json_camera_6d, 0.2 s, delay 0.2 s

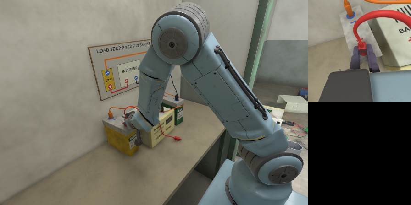R -131 97 708, -54 20 82, 75 -33 57, 15. Base. Camera 576, -6 -90 -44
{"arm": {"position": [-0.131, 0.097, 0.708], "rotation": [-0.388, -0.921, -0.032, 0.747, -0.335, 0.575], "gripper": 0.015}, "base": [0.000, 0.000, 0.000]}

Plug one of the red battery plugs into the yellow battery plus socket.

{"arm": {"position": [-0.131, 0.095, 0.706], "rotation": [-0.389, -0.921, -0.031, 0.747, -0.335, 0.575], "gripper": 0.030}, "base": [0.000, 0.000, 0.000]}
